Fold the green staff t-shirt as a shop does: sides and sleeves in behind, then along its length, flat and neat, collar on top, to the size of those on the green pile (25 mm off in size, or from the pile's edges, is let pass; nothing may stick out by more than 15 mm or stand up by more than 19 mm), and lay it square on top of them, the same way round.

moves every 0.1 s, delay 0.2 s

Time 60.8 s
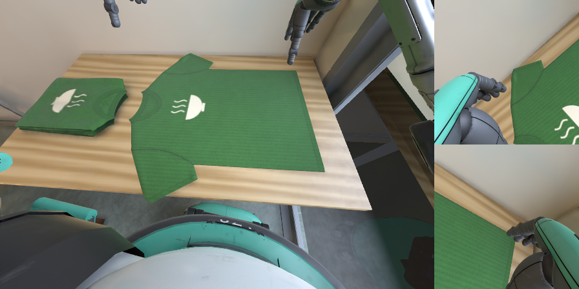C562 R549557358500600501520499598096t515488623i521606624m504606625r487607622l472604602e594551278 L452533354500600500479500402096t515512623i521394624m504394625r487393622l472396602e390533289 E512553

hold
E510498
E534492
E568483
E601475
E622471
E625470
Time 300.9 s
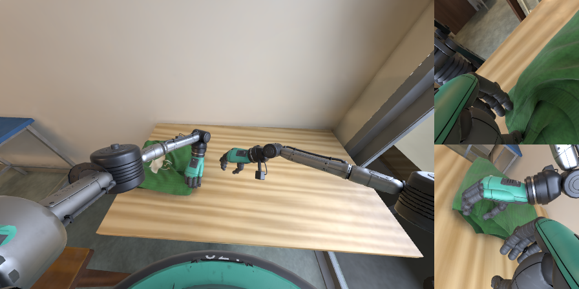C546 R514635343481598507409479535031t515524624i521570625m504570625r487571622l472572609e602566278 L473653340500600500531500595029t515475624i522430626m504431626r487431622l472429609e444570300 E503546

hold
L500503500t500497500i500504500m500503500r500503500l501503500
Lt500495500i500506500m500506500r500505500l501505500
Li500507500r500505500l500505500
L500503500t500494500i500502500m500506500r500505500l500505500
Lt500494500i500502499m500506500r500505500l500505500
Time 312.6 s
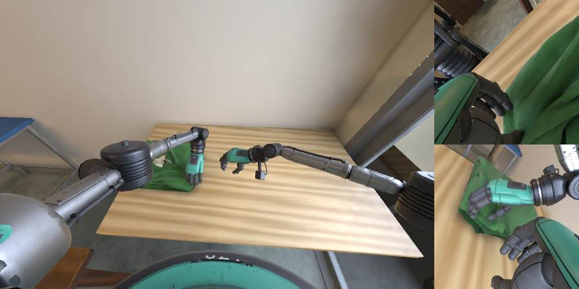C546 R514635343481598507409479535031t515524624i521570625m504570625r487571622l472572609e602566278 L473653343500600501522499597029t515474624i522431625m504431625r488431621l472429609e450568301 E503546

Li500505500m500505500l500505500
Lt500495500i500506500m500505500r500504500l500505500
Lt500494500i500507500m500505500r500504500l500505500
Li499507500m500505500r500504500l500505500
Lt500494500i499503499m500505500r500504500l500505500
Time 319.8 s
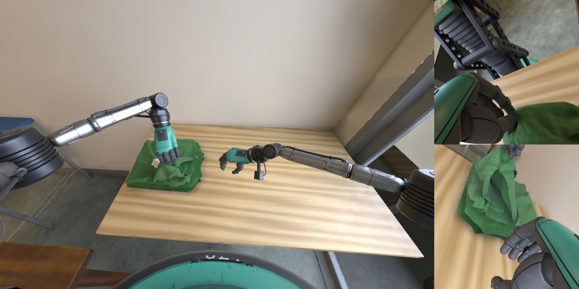C546 R513634343481598508410480538034t515522624i521571625m504572625r487572622l472574609e603564278 L450613340499600505476495597000t517453623i521439625m504452625r488451621l472449610e404553294 E503546

R491497498500507499500 L482481502500492500500
R490497498500508499500 L481480502500491500500
R489497497500509499500e496500503 L481479502500490500500
R488498497499509499500 L479479502500490500500
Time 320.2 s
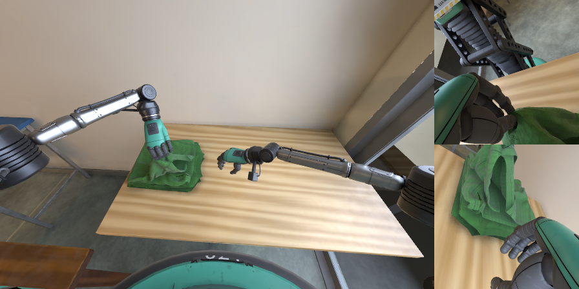C546 R510633342483598509413481546035t515522624i521572625m504572625r487573622l472574609e602563279 L443606341498600505466495594000t517453623i521439625m504452625r488451621l472449610e400550291 E503546

R486497498499510499500 L479479502500490500500
R485499498499511498500 L479481502500490500500t505465477
R484499498499512498500 L478481503500489500500
R484499498499512498500 L478482503500489500500
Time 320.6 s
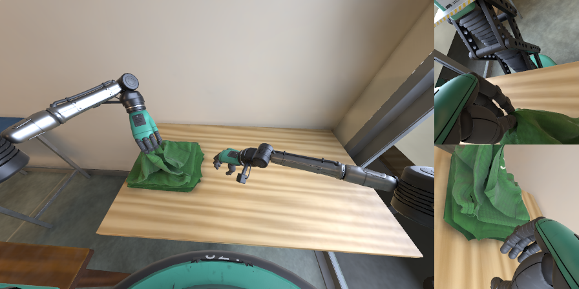C546 R504633341486598510420483557035t515522624i521572625m504572625r487573622l472574609e599567280 L435598342498600505453495588000t516453622i521439625m504452625r488451621l472449610e395547288 E503546

R483499497499512499500 L479483502500489500500
R482499497499512499500 L479485502500488500500
R481500497499513498500 L479486502499488500500
R480500498499514498500 L480487502499489500500
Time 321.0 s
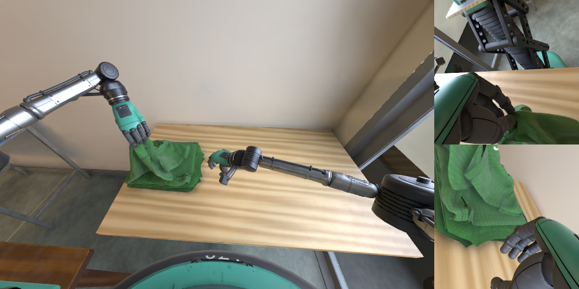C546 R498632340490599510430485570035t515522624i521572625m504572625r487573622l472574609e593574279 L426591343497600505440495580000t516453622i521439625m504452624r488451621l472449610e391545284 E503546

R479501497498514498500 L480487503499489500500
R478501497498514499500 L480488503500489500500
R477502497498514498500 L481488502500489500500
R477503497498514498500e469509506 L482489502500489499500
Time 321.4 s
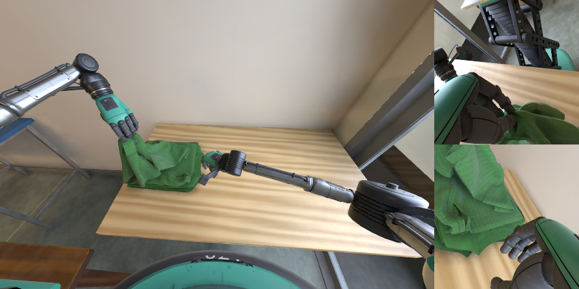C546 R490633339494599509445489583035t515522624i521572625m504572625r487573622l472574609e583580280 L417586344497600503427496569000t516453622i521439625m504452625r488451621l472449610e389543282 E503546

R477503498498513498500 L483490502499489499500
R477503498498513499500 L484492502499490499500
R478504498497513499500 L485492502499491499500
R479504498497513499500 L486493501500491499500
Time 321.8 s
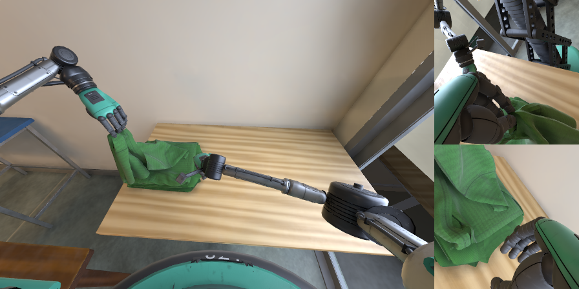C546 R481634338498600507462493592035t515522624i521572625m504572625r487573622l472574609e570584282 L410582345498600502418497557000t516453622i521439625m504452624r488451621l472449610e388541280 E503546

R480504498497512499500 L488494501500492500500e496493496
R481503498498511499500 L489496501499493500500e498495497
R482503498498510499500 L490496501499493499500
R484503498498509500500 L492498501500494499500
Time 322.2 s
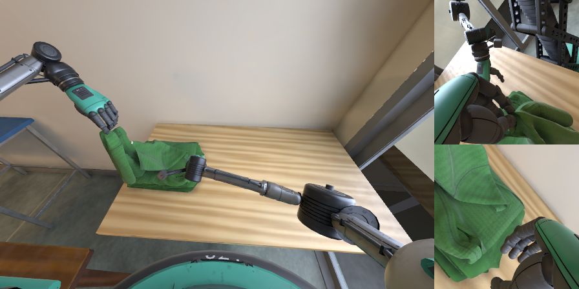C546 R472636337499600502479498598035t515522624i521572625m504572625r487573622l472574609e557586282 L405579346499600501412499547000t516453622i521439625m504452624r488451621l472449610e386539279 E503546

R487503499499507500500 L493498501500495499500
R493502499500504500500 L496498501500497500500
hold
hold
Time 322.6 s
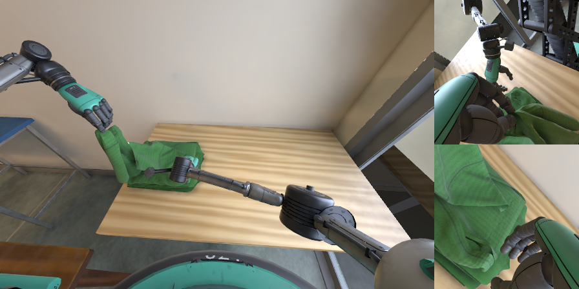C546 R466637337500600500491500600035t515522624i521572625m504572625r487573622l472574609e549586282 L401579347500600500408500540000t516452622i521439625m504452624r488451621l472449610e386539278 E503546

hold
hold
L500500499
R500500500
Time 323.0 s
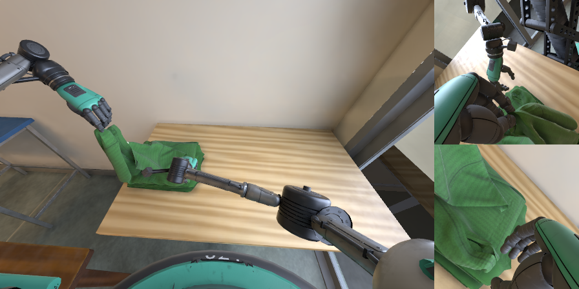C546 R466637337500600500491500600035t515522624i521572625m504572625r487573622l472574609e549586282 L401578347500600500408500539000t516452622i521439625m504452624r488451621l472449610e386539279 E503546

hold
hold
hold
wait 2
R500501501500501500500t500503500r500499500l500499500e499496504
